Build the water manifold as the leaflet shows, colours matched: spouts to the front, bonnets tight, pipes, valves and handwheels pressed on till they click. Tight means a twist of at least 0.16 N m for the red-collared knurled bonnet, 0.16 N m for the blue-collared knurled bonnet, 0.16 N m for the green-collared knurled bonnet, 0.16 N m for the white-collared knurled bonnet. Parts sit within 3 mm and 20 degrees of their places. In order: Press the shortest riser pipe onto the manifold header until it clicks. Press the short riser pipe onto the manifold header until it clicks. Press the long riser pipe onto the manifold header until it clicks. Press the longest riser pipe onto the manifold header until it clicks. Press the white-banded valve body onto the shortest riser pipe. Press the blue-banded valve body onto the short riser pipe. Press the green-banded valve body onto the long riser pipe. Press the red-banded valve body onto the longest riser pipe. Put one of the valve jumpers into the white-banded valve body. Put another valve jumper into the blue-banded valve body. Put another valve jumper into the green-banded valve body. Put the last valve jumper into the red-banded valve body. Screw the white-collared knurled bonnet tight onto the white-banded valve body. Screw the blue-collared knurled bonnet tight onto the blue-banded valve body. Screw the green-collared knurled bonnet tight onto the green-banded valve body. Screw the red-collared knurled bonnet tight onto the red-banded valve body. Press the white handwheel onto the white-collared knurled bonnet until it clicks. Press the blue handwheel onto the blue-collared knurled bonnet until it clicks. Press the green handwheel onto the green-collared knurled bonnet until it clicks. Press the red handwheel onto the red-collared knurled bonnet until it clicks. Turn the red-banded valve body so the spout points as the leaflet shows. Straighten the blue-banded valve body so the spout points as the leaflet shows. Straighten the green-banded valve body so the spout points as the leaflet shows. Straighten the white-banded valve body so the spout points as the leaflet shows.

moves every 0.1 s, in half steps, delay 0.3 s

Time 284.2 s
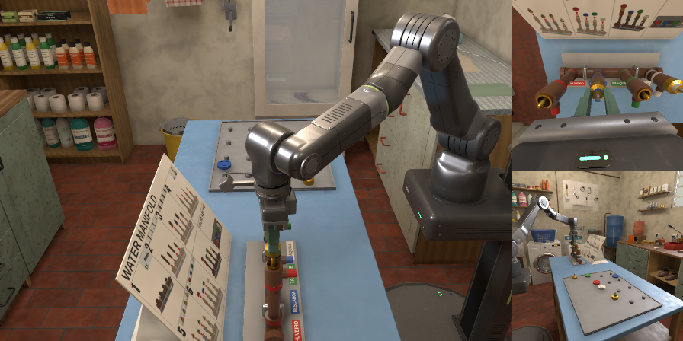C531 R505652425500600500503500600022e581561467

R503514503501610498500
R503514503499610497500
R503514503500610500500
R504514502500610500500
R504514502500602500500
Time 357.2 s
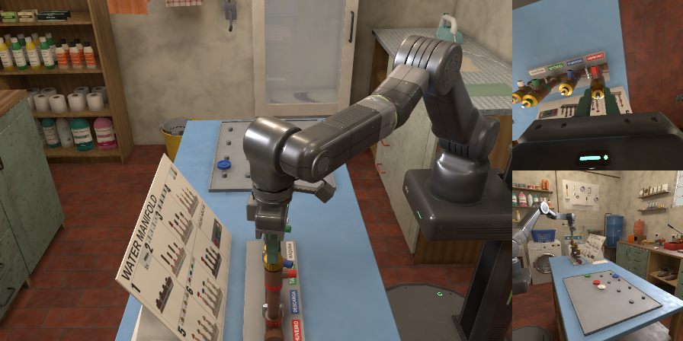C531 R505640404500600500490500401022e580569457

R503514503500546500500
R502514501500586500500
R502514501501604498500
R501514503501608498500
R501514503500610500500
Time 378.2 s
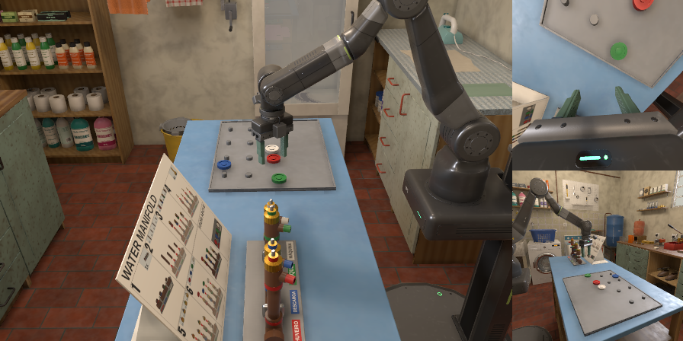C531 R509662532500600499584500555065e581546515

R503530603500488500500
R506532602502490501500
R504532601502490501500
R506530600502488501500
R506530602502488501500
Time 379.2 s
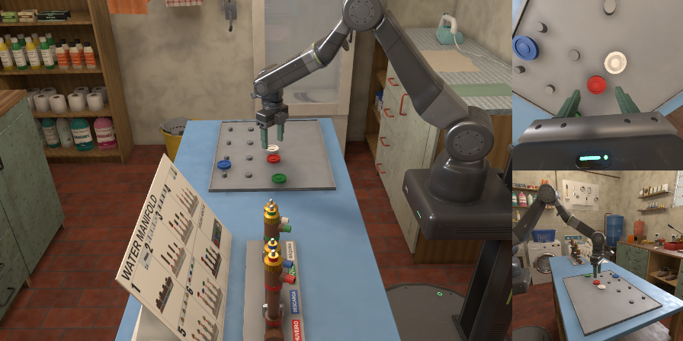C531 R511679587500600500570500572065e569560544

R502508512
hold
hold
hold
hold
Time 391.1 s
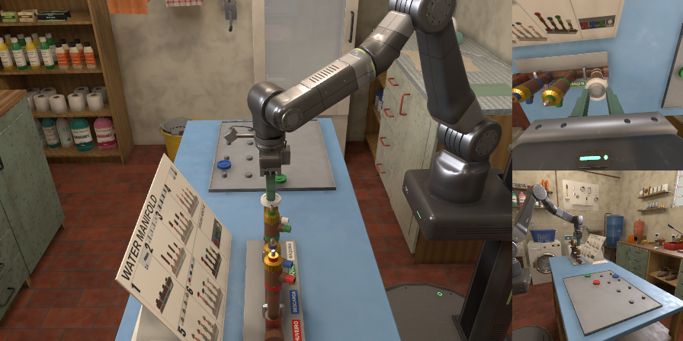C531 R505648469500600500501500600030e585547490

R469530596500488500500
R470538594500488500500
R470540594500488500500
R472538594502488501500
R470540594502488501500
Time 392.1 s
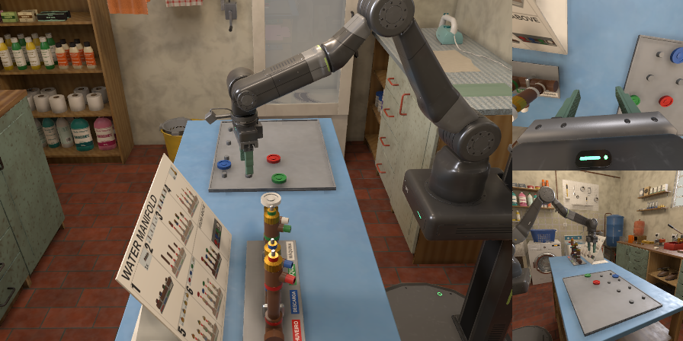C531 R490658516501600500479501598066e570555508

R468540593500488500500
R470538594500488500500
R471538592502488501500
R471538592501488503500
R471540592499488502500
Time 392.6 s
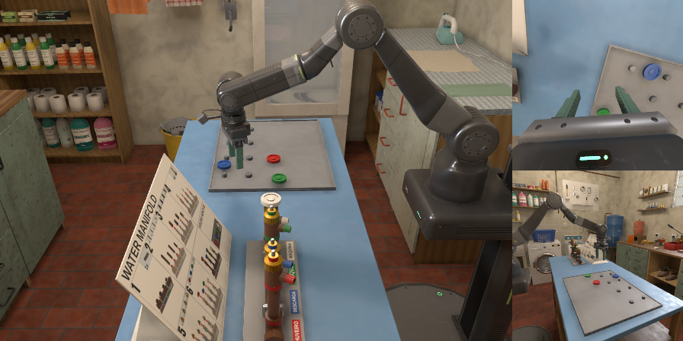C531 R481669541501600500468501595066e559565520

R471540592500488500500
R471540585502490501500
R479532561502492501500
R491520533
R497508512
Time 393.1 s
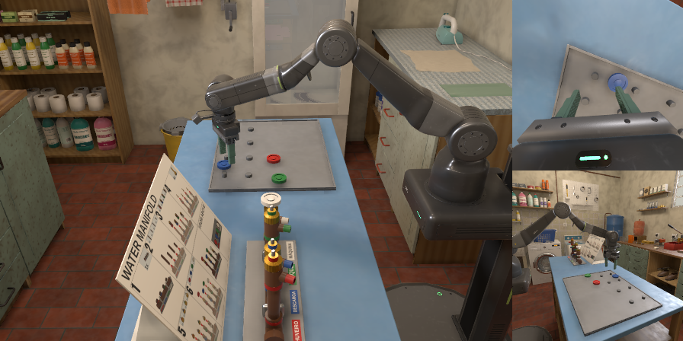C531 R472680566501600499457501590066e549581534

hold
hold
hold
hold
hold
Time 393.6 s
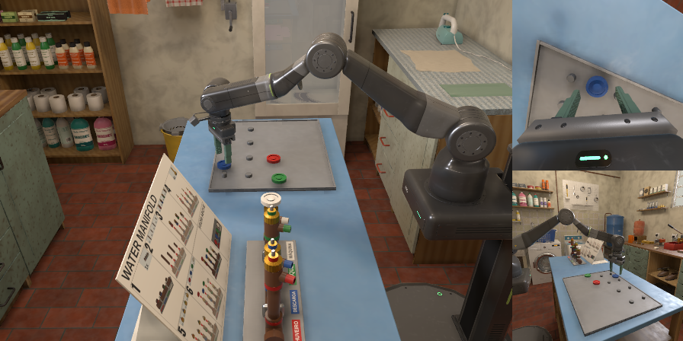C531 R469685575501600500454500589066e546589539

R502498496
R502498494
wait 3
R504516502
R504534502
R504540502
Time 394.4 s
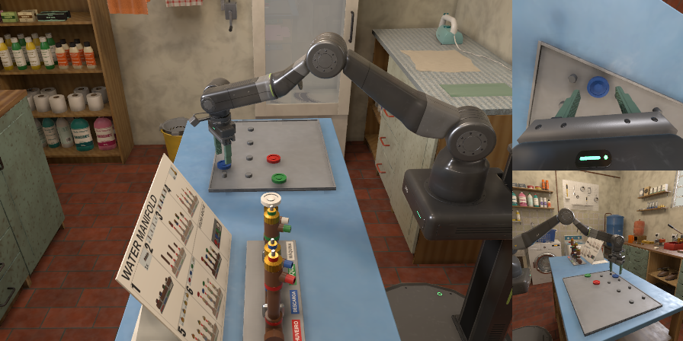C531 R469685575500600500454500589066e546588539

R502530501
R503516499
R501504498
hold
R501498498500498500460
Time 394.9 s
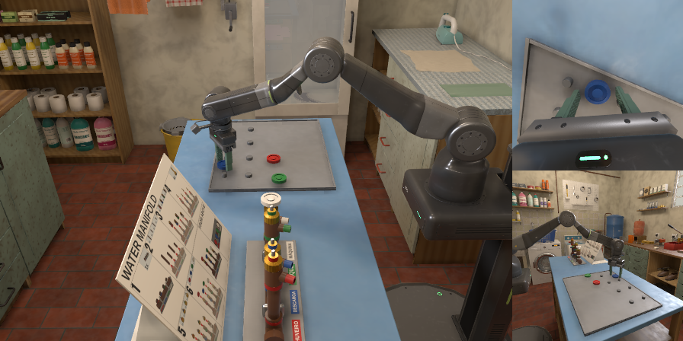C531 R469693575501600500454500589066e544592540

R503498499500498500460
R503498499499500502460
hold
R501496498500500500460
R501498498500500500460
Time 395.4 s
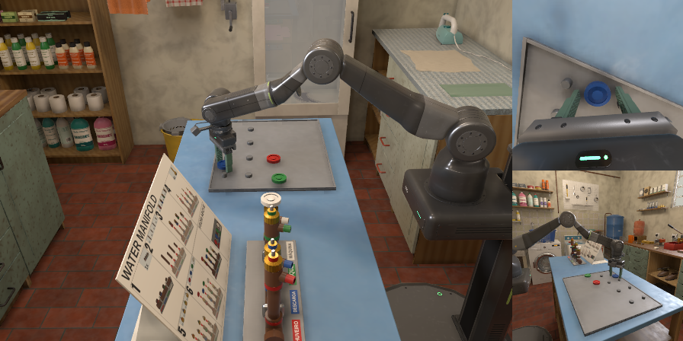C531 R469693575501600500453500588066e544592540

R503498499500500500490
R503498499500500500490
R503498499502500501490
hold
R501498498500500500500
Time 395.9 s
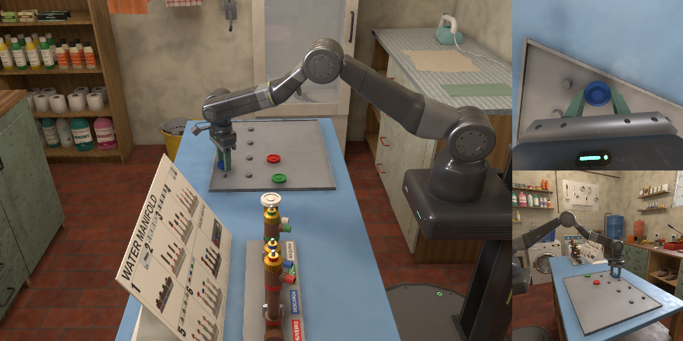C531 R469693575500600500453500588045e544592540

hold
R503498499
hold
hold
hold
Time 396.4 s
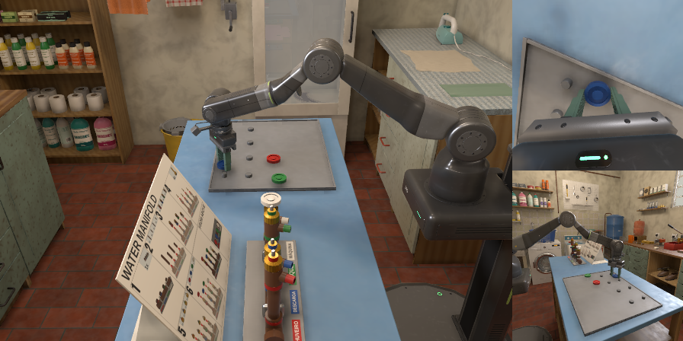C531 R469693575500600500453500588045e544592540

R501486498
R502472496
R504454484500504500500
R509444467500506500500
R515446437500508500500
R521454413500508500500
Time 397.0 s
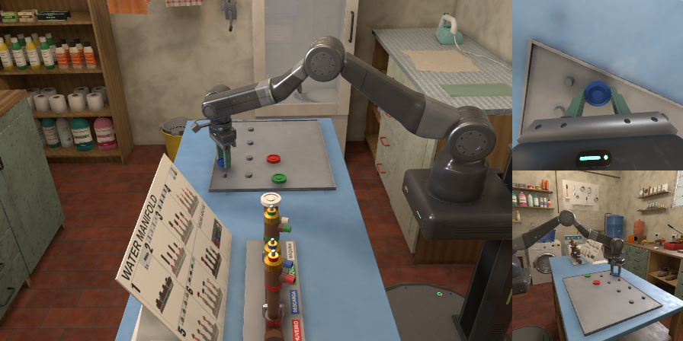C531 R469690575500600500453500589045e545591540

R522460399501508498500
R521462396500510500500
R521462396500510500500
R522462399498510499500
R522462399498510499500
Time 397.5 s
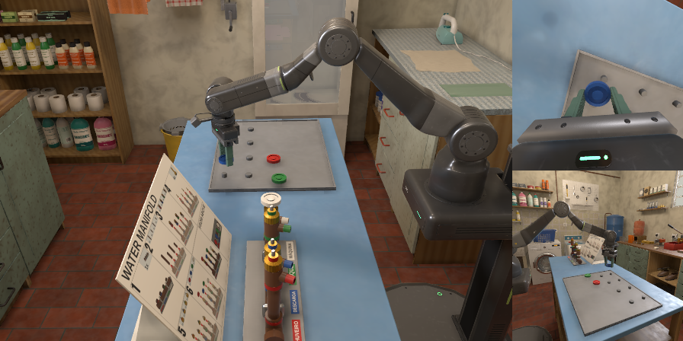C531 R473677554500600500460500592045e551577529

R522462399500508500500
R522462399500508500500
R522462399498510499500
R522462399498510499500
R522462399500508500500
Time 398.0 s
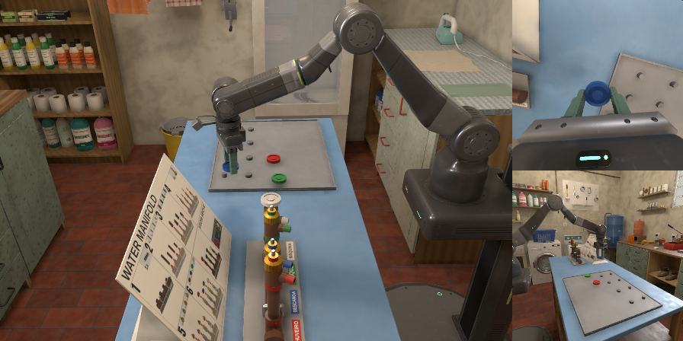C531 R479667527500600500469499595045e559565515

R522462399500508500500
R522464399500510500500
R521462401498510499500
R521462401498510499500
R521462401500510500500
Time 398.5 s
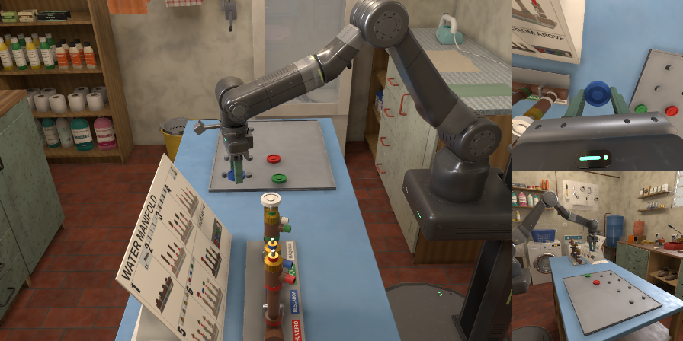C531 R484658502500600500476500597045e567558502

R522462399500508500500
R522462399498508499500
R521462401498510499500
R523464401500510500500
R523464401500510500500
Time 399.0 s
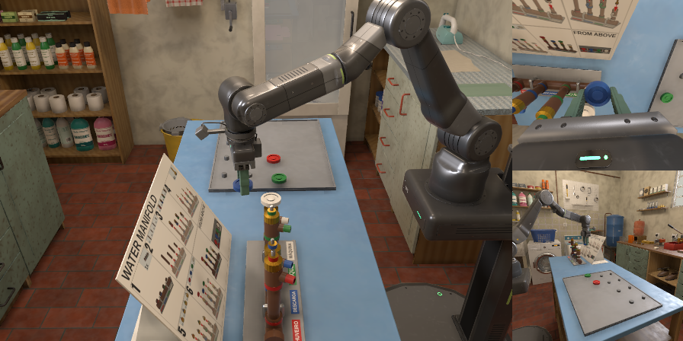C531 R490647472500600501486499599045e574555490

R522466399498508499500
R522474399498508499500
R522488399500510500500
R523502403499510502500
R516512431497506501500
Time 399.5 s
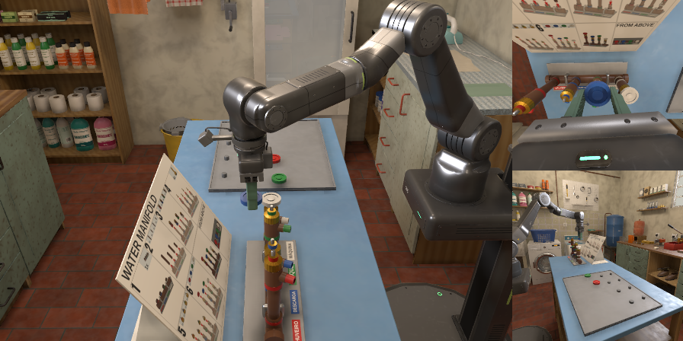C531 R495638444501600500495500600045e578556479

R511514463498504499500
R505510489
R503502497
hold
hold
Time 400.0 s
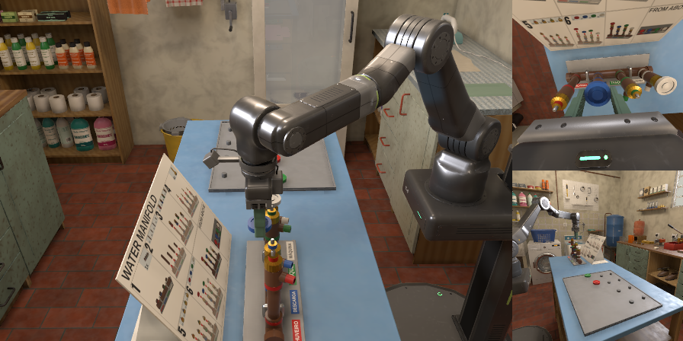C531 R499640425501600500502500600045e579562468

hold
hold
R502498505
R501498507
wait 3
R514502502
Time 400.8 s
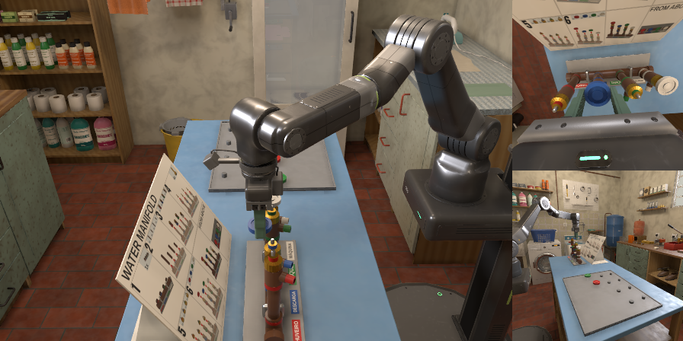C531 R499641426501600500502500600045e579562468

R527508503
R532508502
R530510501
R519514501
R507516503
R503520503
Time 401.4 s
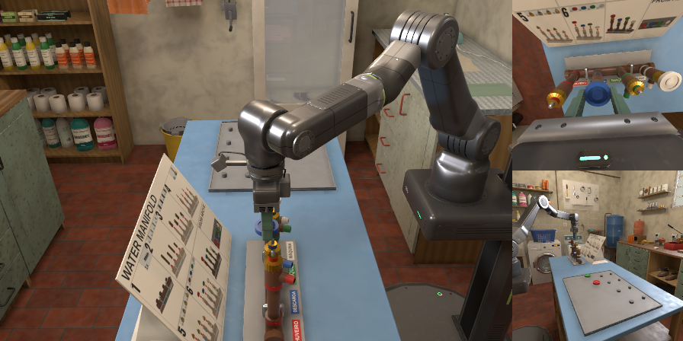C531 R503642426500600500502500600045e581559469

R503520503
R502518501
R502516501
R503510503
R503504503
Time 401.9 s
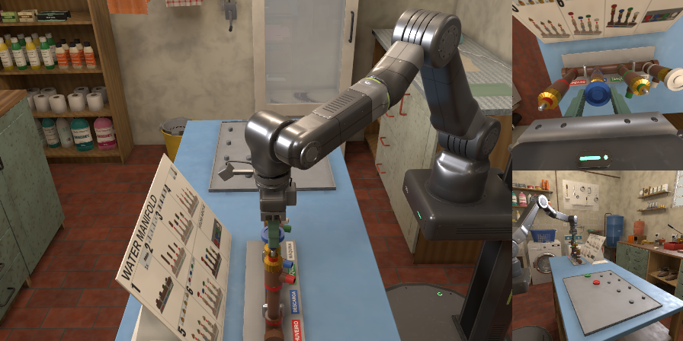C531 R505647426501600500502500600045e582559468

hold
hold
R503504503500500500517
hold
hold
hold
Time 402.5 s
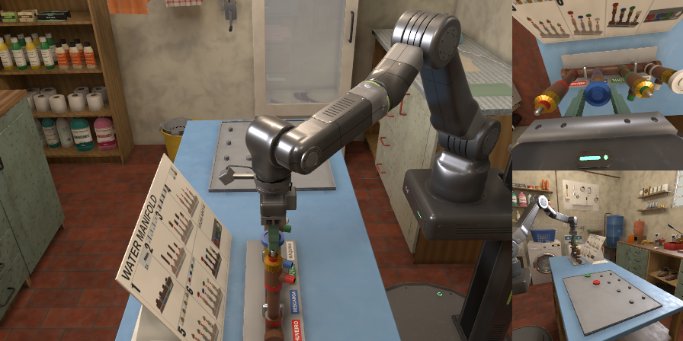C531 R505649426500600500502500600045e582560468

hold
R502496501
R502484501
R501464503
R503460503
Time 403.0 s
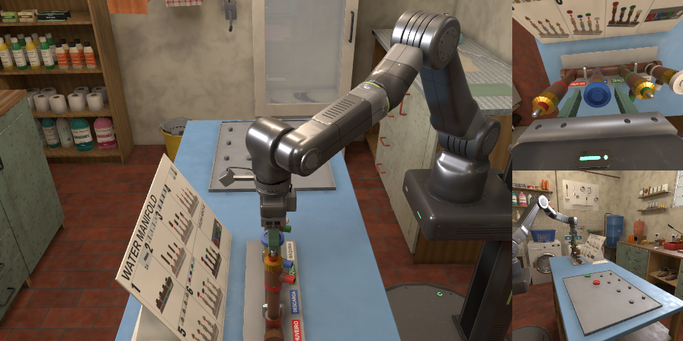C531 R505650426500600500502500600062e582560468

R503474503
R502490501
hold
hold
R503498503500500500468
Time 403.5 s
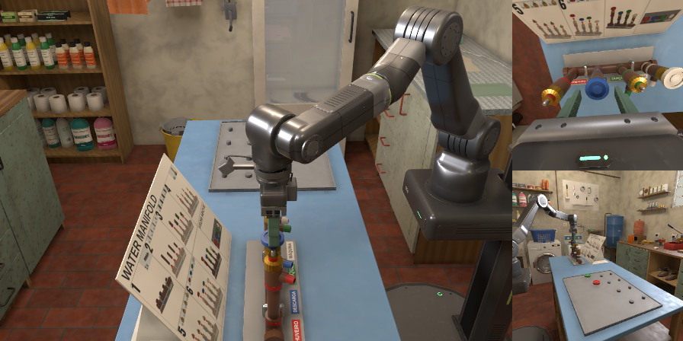C531 R505644426500600500502500600062e583558469

hold
hold
hold
hold
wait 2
R502508501
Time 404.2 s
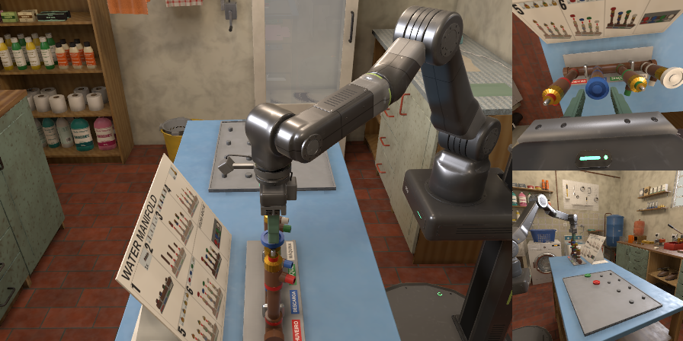C531 R505644426500600500502500600037e583558469

R502516501
R501520503
R501518503
R503524503
R503530503
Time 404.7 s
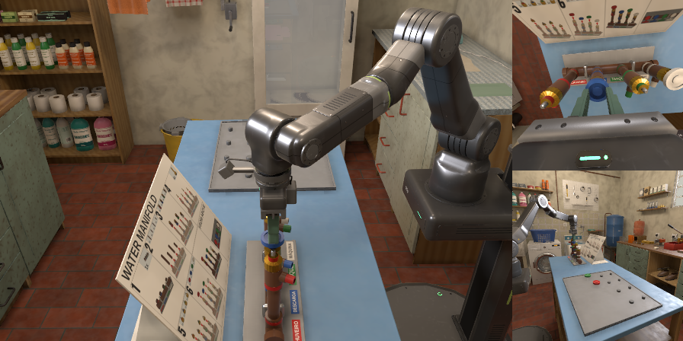C531 R505646426500600500502500600030e582559469

R501530503
hold
hold
R501506503
R502480505501500498536
R504454517500506500500
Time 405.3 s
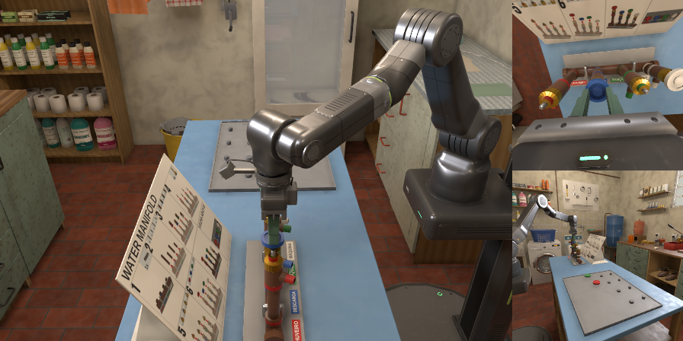C531 R505646426499600499502501600030e582559469

R504436536500514500500
R508452570500520500500
R510476597500524500500
R511492609500524500500
R511500610500524500500
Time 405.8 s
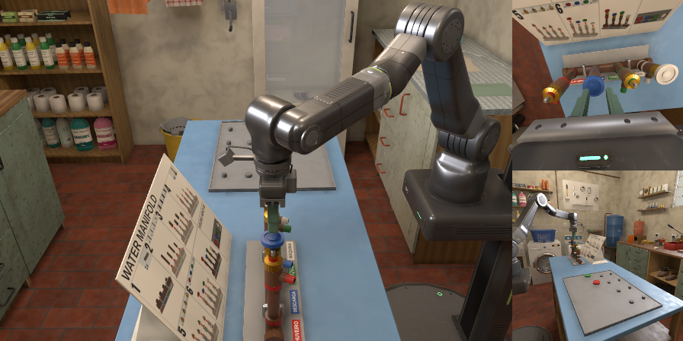C531 R505639429500600500506500600036e584556472

R509508610500524500500
R509516610502524501500
R510524608502524501500
R512532607500524500500
R511534604500524500500
